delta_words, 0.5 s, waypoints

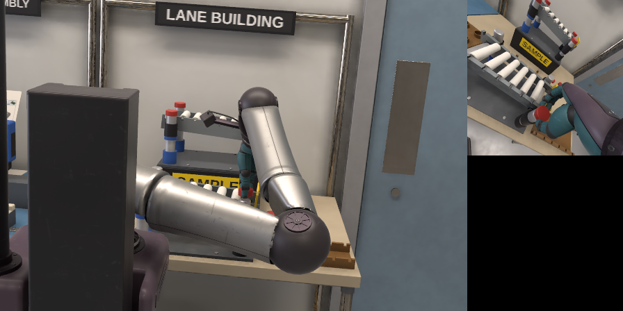R 54 384 1278, 0 100 1, 7 -1 100, 27, tips 15 25 124, 24 66 126, 6 67 125, -10 43 56, -22 42 51. Camera 1408, 2 23 97, 100 -7 0

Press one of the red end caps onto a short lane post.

R left 2 down 2 tipaway 0 close 15t501514497i499492498m500494498r500500501l500500500
